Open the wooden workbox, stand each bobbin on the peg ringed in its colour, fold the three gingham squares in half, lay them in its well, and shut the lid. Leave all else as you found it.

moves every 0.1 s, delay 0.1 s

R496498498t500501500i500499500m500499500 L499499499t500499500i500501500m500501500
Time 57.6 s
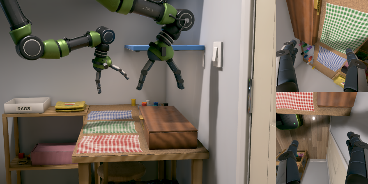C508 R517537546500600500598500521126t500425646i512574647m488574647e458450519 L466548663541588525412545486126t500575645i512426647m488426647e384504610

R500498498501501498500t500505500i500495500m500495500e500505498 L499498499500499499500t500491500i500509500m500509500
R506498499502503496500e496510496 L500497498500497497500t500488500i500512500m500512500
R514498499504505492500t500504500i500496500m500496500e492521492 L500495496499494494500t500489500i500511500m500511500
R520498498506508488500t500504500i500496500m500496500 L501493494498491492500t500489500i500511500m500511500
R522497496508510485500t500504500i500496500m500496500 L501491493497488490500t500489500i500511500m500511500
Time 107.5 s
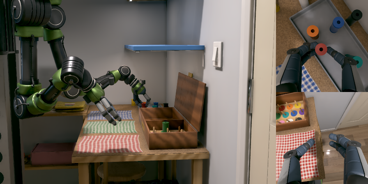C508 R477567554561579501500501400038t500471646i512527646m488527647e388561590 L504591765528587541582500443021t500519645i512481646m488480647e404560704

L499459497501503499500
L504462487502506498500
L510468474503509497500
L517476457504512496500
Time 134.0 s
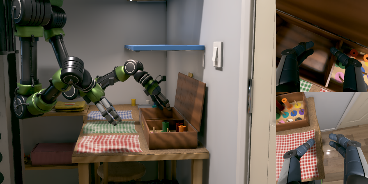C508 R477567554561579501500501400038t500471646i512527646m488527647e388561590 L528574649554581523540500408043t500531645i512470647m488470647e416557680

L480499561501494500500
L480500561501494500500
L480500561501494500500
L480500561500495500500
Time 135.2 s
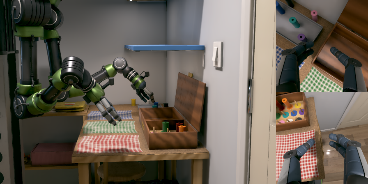C508 R477567554561579501500501400038t500471646i512527646m488527647e388561590 L510574708549581531553500415043t500531645i512470647m488470647e394562693

L483500561500497501500
L483501561500497501500
L484501561499497501500
L484501562
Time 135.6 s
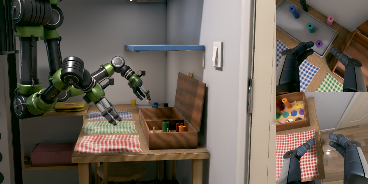C508 R477567554561579501500501400038t500471646i512527646m488527647e388561590 L505574724548582531555500417043t500531645i512470647m488470647e394562694

L484501562499498502500
L484501562500498502500
L484502562500497502500
L484502562
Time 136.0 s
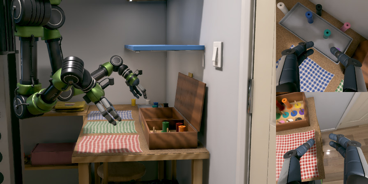C508 R477567554561579501500501400038t500471646i512527646m488527647e388561590 L500575745545583532557500418043t500531645i512470647m488470647e397561699

L485503562499497501500
L485502562499497501500
L485503562
L485503563499498502500
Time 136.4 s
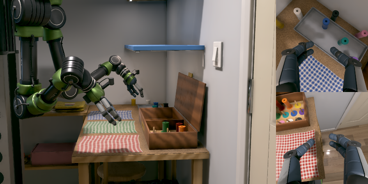C508 R477567554561579501500501400038t500471646i512527646m488527647e388561590 L496576762544584532559500420043t500531645i512470647m488470647e400560704

L485503562499498502500
L485503562499497502500
L485503562
L485504562500497501500
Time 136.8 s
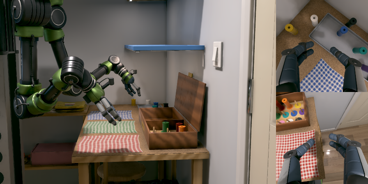C508 R477567554561579501500501400038t500471646i512527646m488527647e388561590 L492578782542585532561499421043t500531645i512470647m488470647e405558713

L486504562500497501500
L486504562500497502500
L487503560
L488503552500498501500
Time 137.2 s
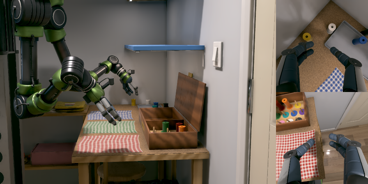C508 R477567554561579501500501400038t500471646i512527646m488527647e388561590 L487579803539586532563500423043t500531645i512470647m488470647e409552728

L491502541
L494501526500499501500
hold
hold
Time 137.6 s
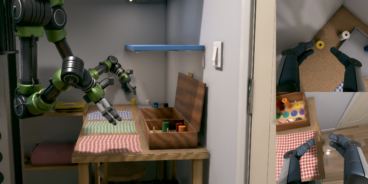C508 R477567554561579501500501400038t500471646i512527646m488527647e388561590 L485580814538586532564500423043t500531645i512470647m488470647e410548735

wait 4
L499498498
hold
hold
hold
